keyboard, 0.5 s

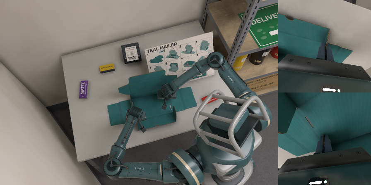R 54 1506 707, 0 98 21, -100 -1 1, 3. L -132 1458 541, -7 99 14, -96 -2 -27, 4. Base. Camera 2324, -7 89 45, 100 8 0

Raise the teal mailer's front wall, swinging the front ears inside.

R> i1 x3 L> a12 f22 w41 k12 l3 x4
